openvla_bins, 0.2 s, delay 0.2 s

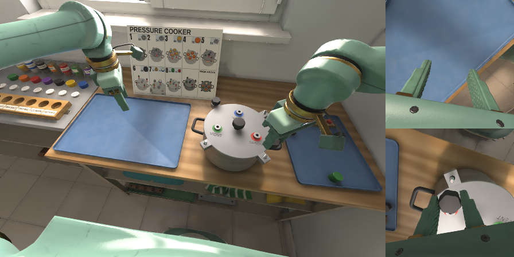R 218 35 406, -1 59 81, -93 30 -22, 32. L -222 -92 490, 1 58 82, 31 78 -55, 56. Base. Head 8 54. Camera 1316, 0 -59 -81

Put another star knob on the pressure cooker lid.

128 128 128 128 127 127 3 128 128 128 128 128 128 130 128 128 128 128 128
